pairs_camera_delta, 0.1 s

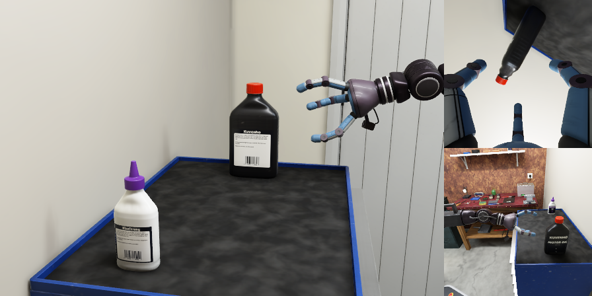R 203 -85 1093, -93 25 28, -22 24 -95, 116, tips 0 -66 147, 57 33 147, -57 33 147. Camera 357, 0 -97 -25

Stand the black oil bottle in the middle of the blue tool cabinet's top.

position x=+0 y=+28 z=+7 rotation rx=-0.1 ry=+0.0 rz=-0.1 thumb thumb_x=+0 thumb_y=+1 thumb_z=+0 index index_x=+0 index_y=+0 index_z=+0 middle middle_x=+0 middle_y=+0 middle_z=+0
